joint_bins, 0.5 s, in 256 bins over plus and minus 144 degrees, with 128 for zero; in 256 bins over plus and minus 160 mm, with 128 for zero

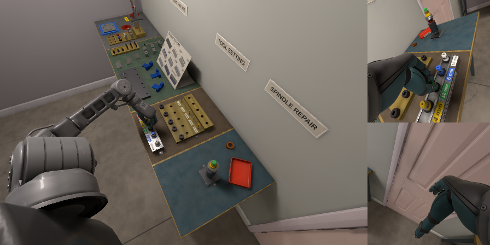R joints -1 70 49 136 85 -107 31, 344 -400 484, 0 0 -100, 100 0 0, 96, tips 15 -12 123, 21 106 124, 4 106 125, -13 107 122. L joints -40 37 45 95 91 -81 -79, 248 565 71, -2 -7 -100, -71 70 -4, 7, tips 16 -35 125, 24 -59 126, 6 -54 124, -10 -44 55. Torso joints 691. Base. Head 63 56. Camera 192 64 784, 25 50 -83, 89 -45 0

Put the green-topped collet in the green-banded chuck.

128 128 128 128 128 128 128 255 128 128 128 128 128 128 128 128 128 128 128 128 127 128 130 130 129 127 130 79 128 140 128 128 117 128 128 116 128 128 129 132 128 128 128 128 128 128
